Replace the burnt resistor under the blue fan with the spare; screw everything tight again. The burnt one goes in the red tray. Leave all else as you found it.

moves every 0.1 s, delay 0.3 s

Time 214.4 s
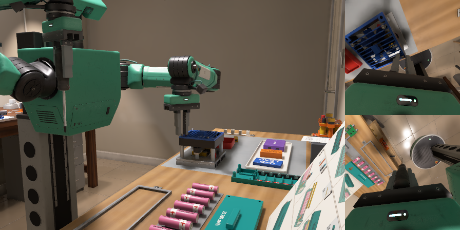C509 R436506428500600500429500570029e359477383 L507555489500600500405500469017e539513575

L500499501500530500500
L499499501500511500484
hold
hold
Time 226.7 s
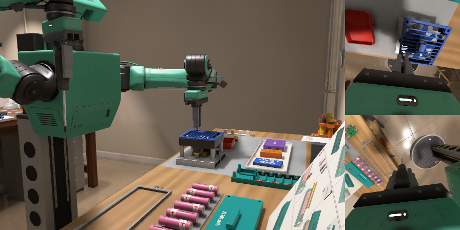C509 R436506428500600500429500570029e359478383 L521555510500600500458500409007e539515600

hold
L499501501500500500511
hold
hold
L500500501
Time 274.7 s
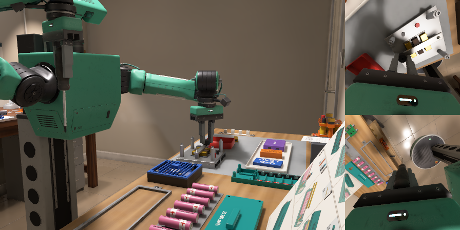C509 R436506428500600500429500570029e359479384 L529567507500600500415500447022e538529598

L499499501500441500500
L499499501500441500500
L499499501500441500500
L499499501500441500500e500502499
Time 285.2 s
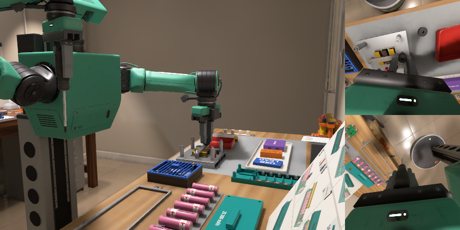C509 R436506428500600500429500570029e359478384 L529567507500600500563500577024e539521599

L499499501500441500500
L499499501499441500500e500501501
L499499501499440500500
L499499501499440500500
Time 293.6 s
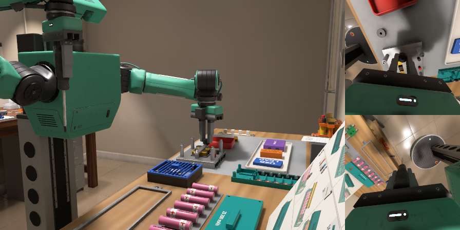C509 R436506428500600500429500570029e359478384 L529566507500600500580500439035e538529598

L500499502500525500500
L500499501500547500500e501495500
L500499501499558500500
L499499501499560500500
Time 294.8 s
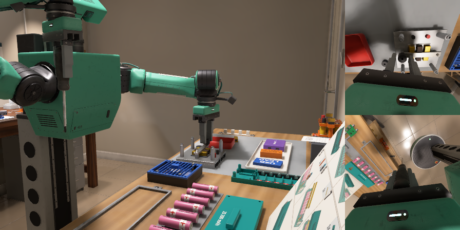C509 R436506428500600500429500570029e359478384 L529566507500600500432500427035e538525599

L500499502500559500500e501494501
L500499502500559499500
L500499501500559499500
L499499500500560500500
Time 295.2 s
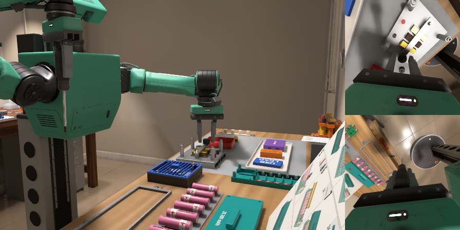C509 R436506428500600500429500570029e359478384 L529566507500600500400500507035e538524599

L499499501500560500500
L499499501499559500500e500496501
L500499501499559500500
L500499501500559500500
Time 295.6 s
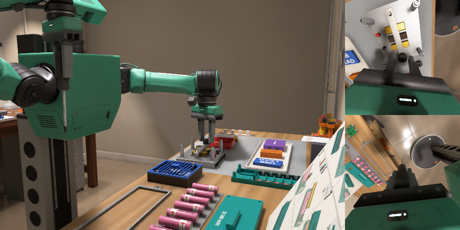C509 R436506428500600500429500570029e359479384 L529566507500600501453499588035e539522599

L499500501500559500500
L499499501500560500500e500497499
L499499501500560499500
L499499501499556499500
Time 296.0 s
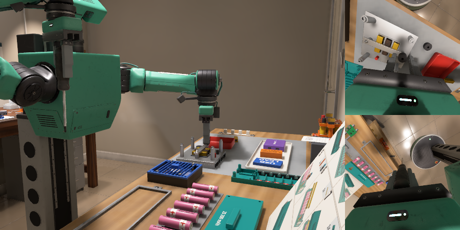C509 R436506428500600500429500570029e359478384 L529566507500600500528500596035e539521599

L499500501500535500500
L500500501500512500465
L500500501
hold
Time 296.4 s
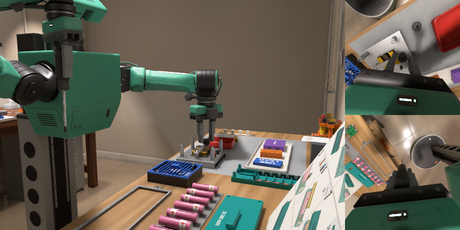C509 R436506428500600500429500570029e359478384 L529566507500600500592500539035e539520599

hold
L499499502500495500500
L499499502500475500500e500500499
L499499502500453500500
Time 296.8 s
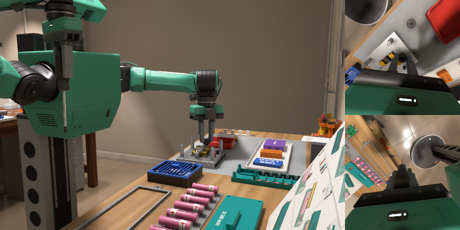C509 R436506428500600500429500570029e359478384 L529566507500600500596500529024e539520599

L499499501500443500500e500502498
L499499501500440500500
L499499501499440500500e500502499
L499499501499440500500
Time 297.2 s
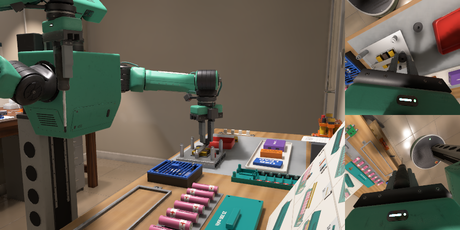C509 R436506428500600500429500570029e359478384 L529566507500600500579500561024e539520599

L499499501500441500500
L499499501499441500500e500502500
L499499501499441500500
L499499501500440500500
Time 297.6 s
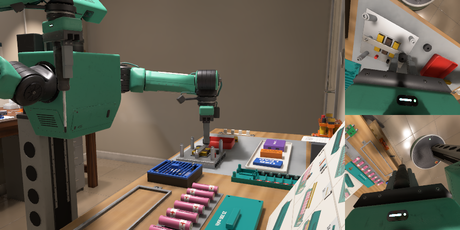C509 R436506428500600500429500570029e359478384 L529566507500600501490499599024e539522599

L499499501499441500500
L499499501499441500500e500501501
L499499501500440500500
L500499501500440500500
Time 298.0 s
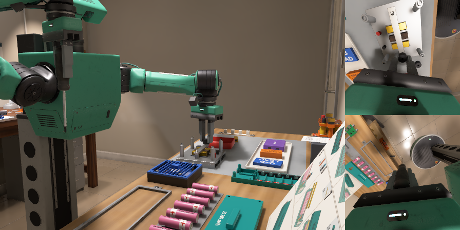C509 R436506428500600500429500570029e359478384 L529566507500600501416500555024e538523599

L500499500499440500500
L500499500500440500500
L500499501500441500500e500501499
L500499501499440500500
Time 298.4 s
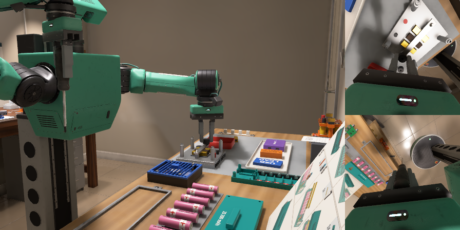C509 R436506428500600500429500570029e359479384 L529566507500600500405500468024e538524599

L500499501500441500500
L500499501500441500500
L500499501499441500500
L500499501500440500500e499504499
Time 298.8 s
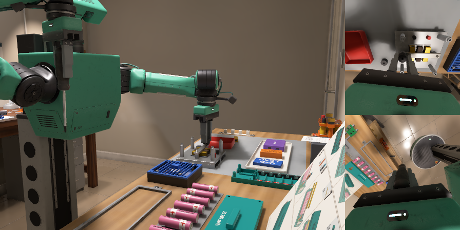C509 R436506428500600500429500570029e359479384 L529566507500600500455500411024e538525599

L500499501500441500500
L499500501500445500500
L499500502500465500500
hold
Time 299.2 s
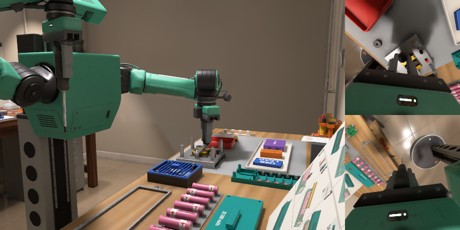C509 R436505428500600500429500570029e359478384 L529566507500600500552500415024e538528598

hold
hold
hold
L500497501
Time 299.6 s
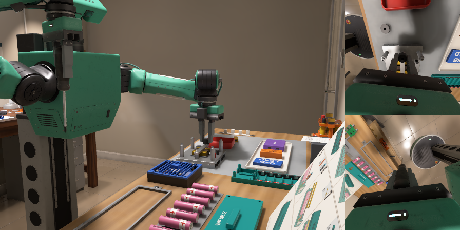C509 R436506428500600500429500570029e359478384 L529566507500600500582500443024e538529598

L500495501
hold
hold
L499499501
hold
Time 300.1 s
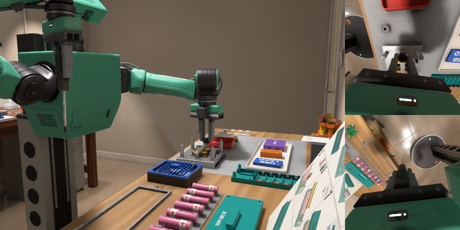C509 R436506428500600500429500570029e359478384 L529565507500600500582500443024e538529598

hold
L499492501e502492500
L500484502499501500500e502487500
L502480504500510500500e502480502
L503481507500520500500e502476506
L506487510500531500500
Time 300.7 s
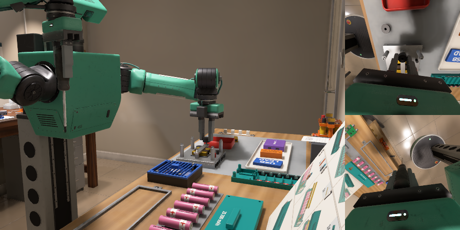C509 R436506428500600500429500570029e359478384 L529563507500600500582500443024e538526598

L508492512500540500500
L509495513500546500500
L509498514500549500500
L508499515500550500500e498497513
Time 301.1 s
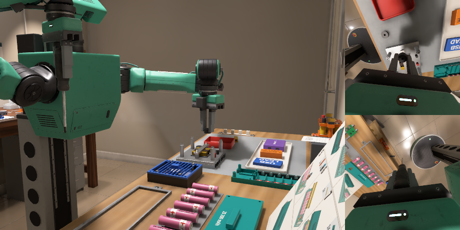C509 R436506428500600500429500570029e359479384 L531557510500600500562500422024e539519601

L509500515500549499500
L509501514500548499500
L508505513500546500500
L507513512500543500500
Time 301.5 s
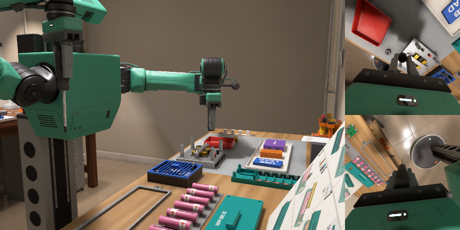C509 R436506428500600500429500570029e359479384 L535556515499600500495500400024e538518606

L507522511500538500500e496507512
L504533507500523500500
L501540503
L499535501500501500500
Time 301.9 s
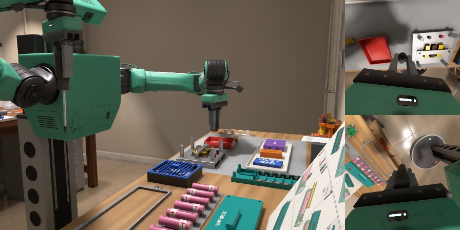C509 R436506428500600500429500570029e359479384 L539558520500600500432500426024e536520612

L499522500
L499513501
L499508501
L500504501
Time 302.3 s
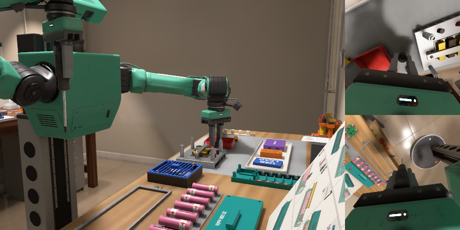C509 R436506428500600500429500570029e359478384 L540574522499600500419500442024e535526615

hold
hold
L499501501500501500512
hold
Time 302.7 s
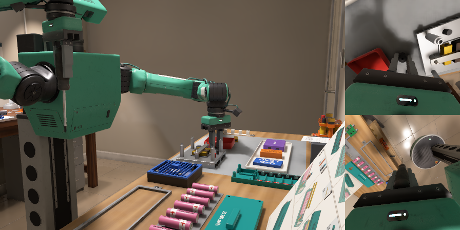C509 R436506428500600500429500570029e359478384 L540578522500600500419500442024e534528615

hold
hold
L499497501
L500487501
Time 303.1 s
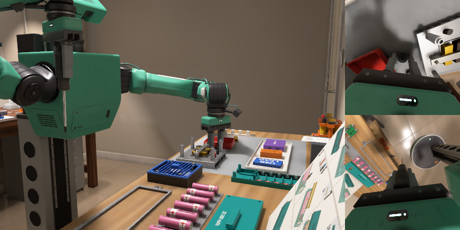C509 R436506428500600500429500570029e359478384 L540578522500600500418500442036e534528615

L500474500
L499460500
L497453497500503500497e505477492
L491459485500515500500
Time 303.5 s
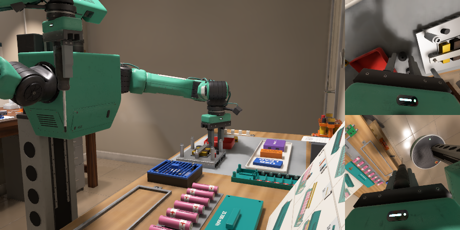C509 R436506428500600500429500570029e359478384 L540573522500600500418500442036e535526615

L483472471500528500500
L478486460500538500500
L476496457500542500500
L478501461500539500500
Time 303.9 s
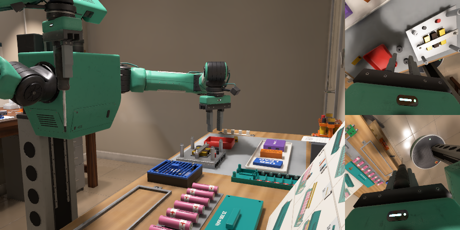C509 R436506428500600500429500570029e359478384 L536556515500600500408500462033e538518607

L482503468499533500500
L487510479499522500500
L492516489499512500500
L496511496499506500500
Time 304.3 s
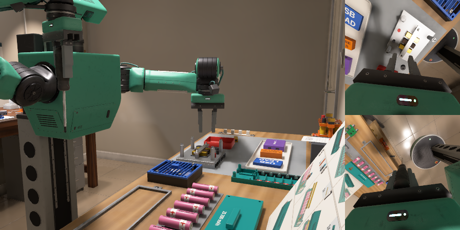C509 R436506428500600500429500570029e359478384 L528556500500600501401500513033e540518592

L499503500
hold
hold
hold
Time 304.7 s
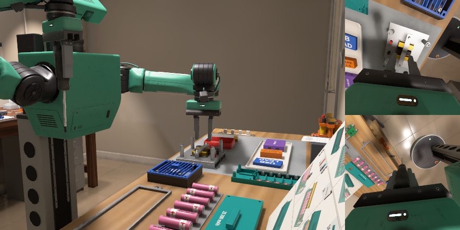C509 R436506428500600500429500570029e359478384 L525561495500600500405500530033e539521586

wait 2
L497508502500505499500e500500501
L496516503500510499500
L497519503500508500500
L498518503
L499511501500501500500
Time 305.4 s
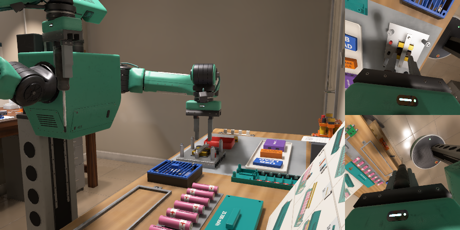C509 R436506428500600500429500570029e359478384 L525563495500600500406500535033e539522586

hold
hold
L500499502500500500468
hold
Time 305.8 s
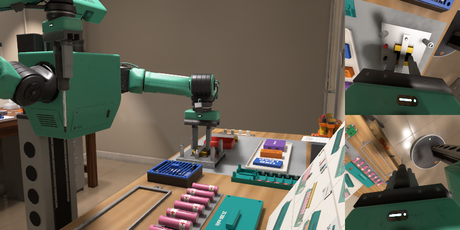C509 R436506428500600500429500570029e359478384 L524570495500600500408500540033e539524586

hold
L499499501
hold
hold
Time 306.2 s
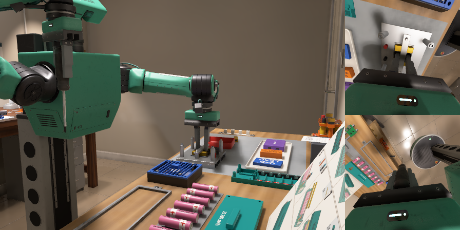C509 R436506428500600500429500570029e359478384 L524570495500600501408500540015e539524587

hold
L500494501
L500488501
L500478501
L503470503
L519471512
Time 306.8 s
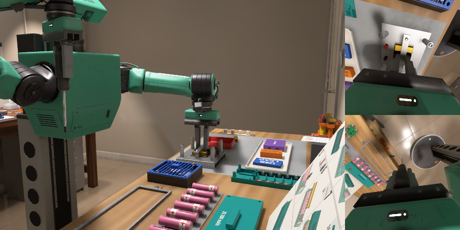C509 R436506428500600500429500570029e359478384 L524568495500600501408500540015e539524587

L537478522500501500500
L550488529499502500500
L556497531499502500500
L553509530500502500500e497501526
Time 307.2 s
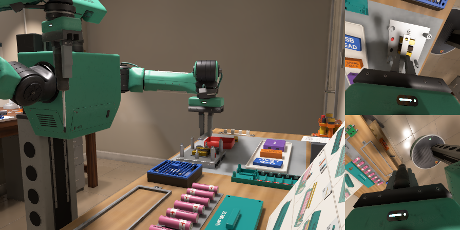C509 R435506428500600500429500570029e359478384 L530557498500600501408500540015e540519588

L546520526500502499500e497505520
L527535516e497514512
L509546506e497521505
L500540501e498517500
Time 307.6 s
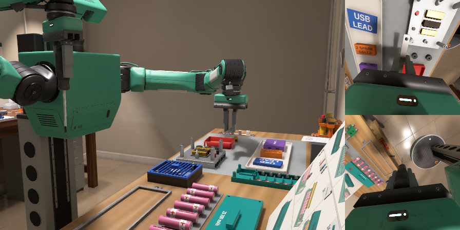C509 R436506428500600500429500570029e359478384 L553558511499600500410499543015e539518601

L499527500
L499516500
L499510501
L499504501
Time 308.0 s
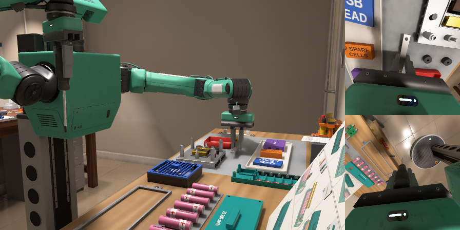C509 R436506428500600500429500570029e359478384 L558576513500600500410500544015e537525604

hold
hold
L499501501500500500515
hold
hold
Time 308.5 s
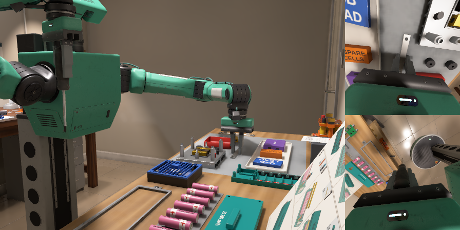C509 R436506428500600500429500570029e359478384 L558579513500600500410500544015e537527604

hold
L499493501
L499481501
L499466500500500500500
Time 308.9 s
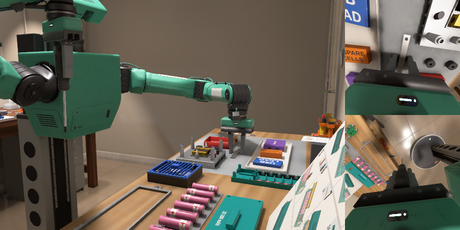C509 R436506428500600500429500570029e359478384 L558579513500600500410500544030e537527604

L499453500
L489453496500500500529
L472463487500499500500e503484488
L458478479e504489480
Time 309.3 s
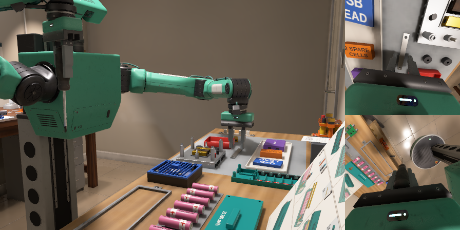C509 R436506428500600500429500570029e359478384 L558569513500600500410500544030e538522604

L451490474500498500500
L449499473
L450500474500498501500
L460507481
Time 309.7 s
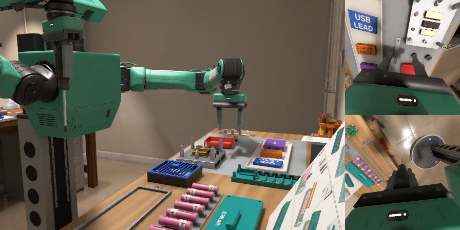C509 R436506428500600500429500570029e359479384 L548556508500600500410501543059e539517599

L475514489500499500500
L488515495
hold
L499501501
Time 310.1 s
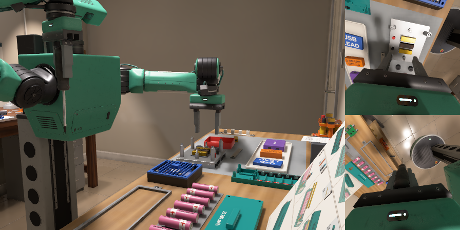C509 R436506428500600500429500570029e360479384 L527557497500600500408500540059e540518588

hold
hold
hold
hold
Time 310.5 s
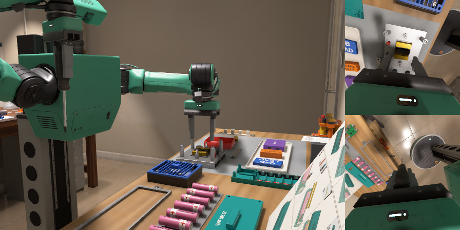C509 R436506428500600500429500570029e360479384 L524561495500600500408500540059e540520586

hold
Re500495499 L500511502e498503502
L501522502e498509502
L500526502e498513502
L500523501e499512502
L500513501
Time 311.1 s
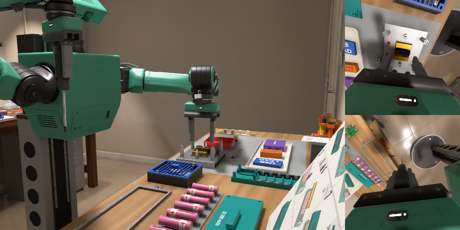C509 R436505428500600500429500570029e359478384 L524564495500600500408500540059e539521586

L499503501
hold
L499498501499500500460
L500499501500500500460
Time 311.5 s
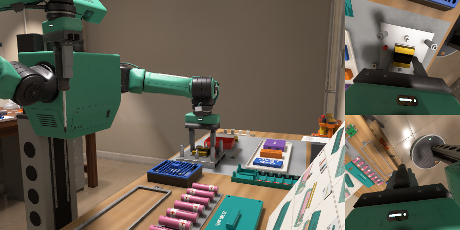C509 R436506428500600500429500570029e359478384 L524572495500600500408500540059e539525587

L500499501500500500460
L500500501500500500490
L500500501500500500490
L499500501500500500490
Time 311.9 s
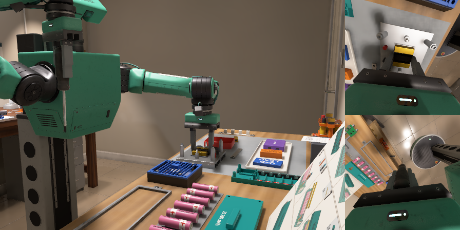C509 R436506428500600500429500570029e359478384 L524572495500600500408500540049e539525587

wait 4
L500493501
L500485502
L500471503
L502462507
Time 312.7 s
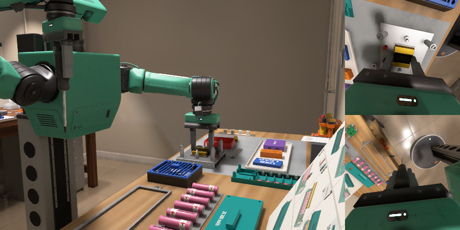C509 R436506428500600500429500570029e359478384 L524572495500600500408500540049e539525587

L510466525
L519479545500499500500
L525490557500498500500e494495557
L526496560500498501500e490496559
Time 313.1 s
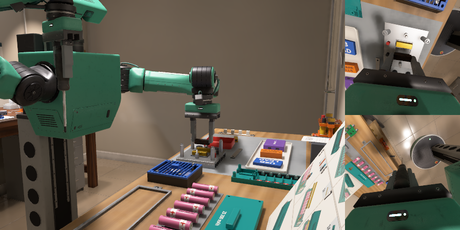C509 R436506428500600500429500570029e359478384 L525559497500600500408500540049e540519591

L526499559500498500500e486499558
L526501558500498500500e483501554
L524505555501498500500e481501551
L521512550501498500500e481501543
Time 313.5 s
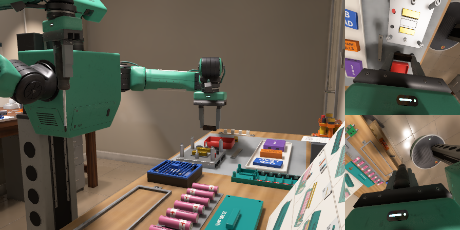C509 R436506428500600500429500570029e359478384 L536555522500600500407500538049e535517616

L514519531e487505526
L506524513
L501516503
L499505500
